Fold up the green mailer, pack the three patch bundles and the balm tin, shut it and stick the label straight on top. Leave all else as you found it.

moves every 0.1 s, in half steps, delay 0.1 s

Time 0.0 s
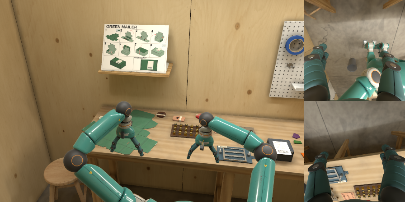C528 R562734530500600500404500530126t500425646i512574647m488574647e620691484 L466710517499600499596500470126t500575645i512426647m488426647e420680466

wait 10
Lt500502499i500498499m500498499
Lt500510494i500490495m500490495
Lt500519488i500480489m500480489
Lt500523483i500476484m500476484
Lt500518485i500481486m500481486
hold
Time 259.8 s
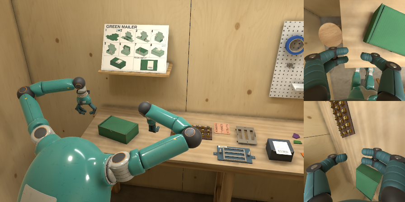C528 R508715584528577558467564431031t500476630i512523631m488523630e545677497 L399718618505598518597500477026t500522630i512479631m488479631e324670592

B501466517
B500465518
B500464518
B500462519
B501462519
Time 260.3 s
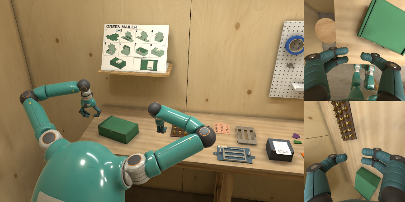C528 R519715582524577560472564429031t500476630i512523631m488523630e561677498 L407718608503598519599500484026t500522630i512479631m488479631e334670578

B501462519
B501461520
B500461520
B500461519
B500462519
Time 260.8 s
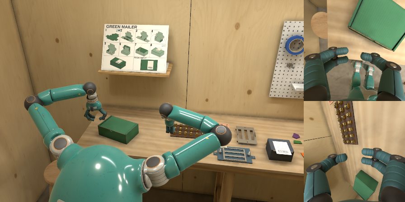C528 R531715581519577561477564427031t500476630i512523631m488523630e579677500 L418718599502598519600500491026t500522630i512479631m488479631e347670563

B501463519
B501464518
B500466517
B500468517
B500469516
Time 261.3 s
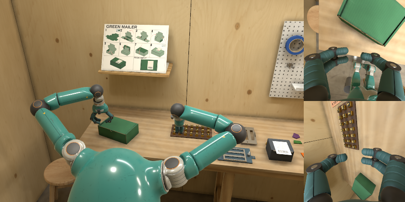C528 R540715581515577562482564425031t500476630i512523631m488523630e595677504 L426718592501598519600500498026t500522630i512479631m488479631e359670550

B500471514
B500473513
B501476512
B501479511
B500482509
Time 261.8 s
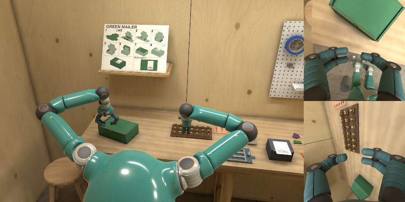C528 R549715581512577563486564425031t500476630i512523631m488523630e607677507 L434718587500598519600500503026t500522630i512479631m488479631e368670542

B500485508
B500487506
B500490505
B500494503
hold
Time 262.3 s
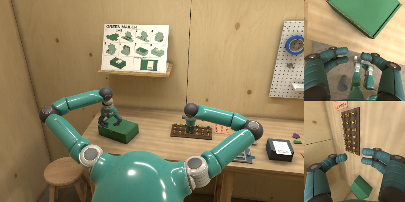C528 R553715582510577563487564424031t500476630i512523631m488523630e612677509 L438718584499598519600500505026t500522630i512479631m488479631e373670538

B500499500
B499497500
B499495500
B499493500
B498490500
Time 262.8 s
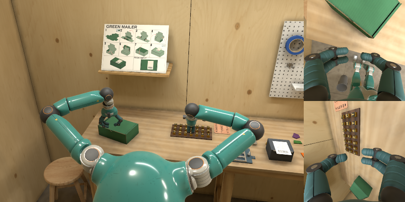C528 R554715581510577563488564424031t500476630i512523631m488523630e614677508 L439718583499598519600500505026t500522630i512479631m488479631e375670538

B497488500
B497486500
B497483500
B497481500
B497480500
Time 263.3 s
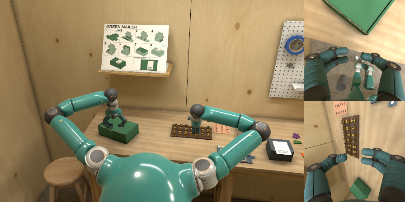C528 R561715578510577563488564424031t500476630i512523631m488523630e621677505 L446718581499598519600500505026t500522630i512479631m488479631e382670534

B496478500
B495476500
B495474500
B495472500
B495470500
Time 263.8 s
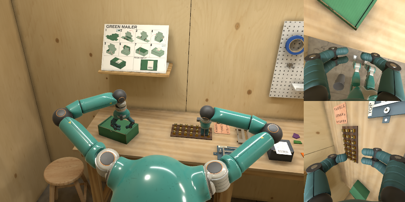C528 R575715573510577563488564424031t500476630i512523631m488523630e634677500 L460718575499598519600500505026t500522630i512479631m488479631e395670530

B494469500
B494467500
B494466500
B494465500
B493464500
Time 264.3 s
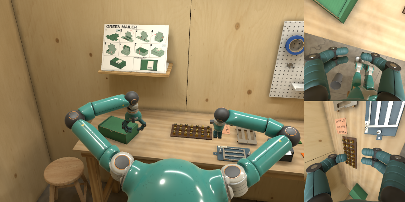C528 R590715567510577563488564424031t500476630i512523631m488523630e652677493 L476718569499598519600500505026t500522630i512479631m488479631e413670523

B493463500
B493463500
B493462500
B493461500
B493460500
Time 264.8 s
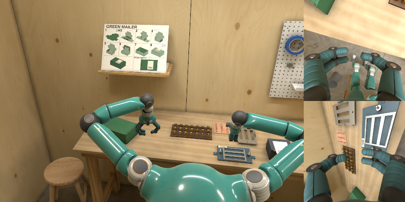C528 R610715560510577563488564424031t500476630i512523631m488523630e671677486 L495718562499598519600500505026t500522630i512479631m488479631e432670515

B493460500
B493460500
B493460500
B492460500
B492460500
